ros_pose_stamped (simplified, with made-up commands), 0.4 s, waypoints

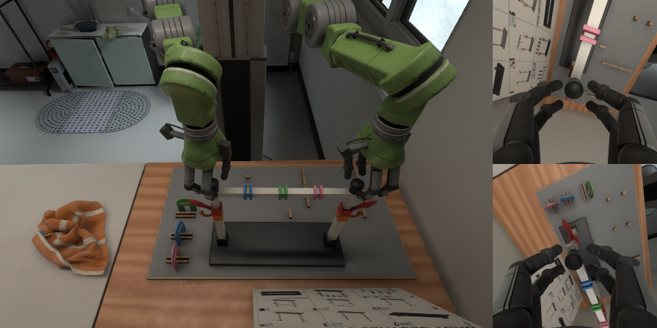R 646 -10 321, 0 0 -100, -94 33 0, 36, tips 18 -26 146, 18 26 147, -18 27 146, -18 -26 147. L 644 318 320, 0 0 -100, -96 -27 0, 37, tips 18 27 147, 18 -27 146, -18 -27 146, -18 27 147. Base. Camera 999 80 786, -66 -2 -75, -2 100 -2
right_pose: {position: {x: 0.6458, y: -0.0104, z: 0.3215}, orientation: {x: 0.577, y: -0.817, z: -0.001, w: 0.001}}
right_gripper: {position: 0.0364}
right_thumb: {thumb_x: 0.0184, thumb_y: -0.0261, thumb_z: 0.1464}
right_index: {index_x: 0.0184, index_y: 0.0262, index_z: 0.1467}
right_middle: {middle_x: -0.0184, middle_y: 0.0266, middle_z: 0.1465}
right_ring: {ring_x: -0.0184, ring_y: -0.0261, ring_z: 0.1466}
left_pose: {position: {x: 0.6437, y: 0.3177, z: 0.3204}, orientation: {x: 0.796, y: -0.605, z: -0.001, w: 0.001}}
left_gripper: {position: 0.0371}
left_thumb: {thumb_x: 0.0183, thumb_y: 0.0265, thumb_z: 0.1468}
left_index: {index_x: 0.0184, index_y: -0.0265, index_z: 0.1465}
left_middle: {middle_x: -0.0184, middle_y: -0.0267, middle_z: 0.1462}
left_ring: {ring_x: -0.0184, ring_y: 0.0268, ring_z: 0.1465}
base: {forward: 0.0000, left: 0.0000, turn_left: 0.000}

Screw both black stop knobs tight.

right_pose: {position: {x: 0.6448, y: -0.0045, z: 0.3218}, orientation: {x: 0.792, y: -0.610, z: 0.000, w: 0.003}}
right_thumb: {thumb_x: 0.0181, thumb_y: -0.0267, thumb_z: 0.1464}
right_index: {index_x: 0.0184, index_y: 0.0261, index_z: 0.1467}
right_middle: {middle_x: -0.0184, middle_y: 0.0269, middle_z: 0.1467}
right_ring: {ring_x: -0.0184, ring_y: -0.0269, ring_z: 0.1469}
left_pose: {position: {x: 0.6423, y: 0.3228, z: 0.3213}, orientation: {x: 0.795, y: -0.606, z: -0.001, w: 0.000}}
left_gripper: {position: 0.0369}
left_thumb: {thumb_x: 0.0183, thumb_y: 0.0264, thumb_z: 0.1468}
left_index: {index_x: 0.0184, index_y: -0.0267, index_z: 0.1471}
left_middle: {middle_x: -0.0184, middle_y: -0.0264, middle_z: 0.1462}
left_ring: {ring_x: -0.0184, ring_y: 0.0271, ring_z: 0.1467}
base: {forward: 0.0001, left: 0.0000, turn_left: 0.000}
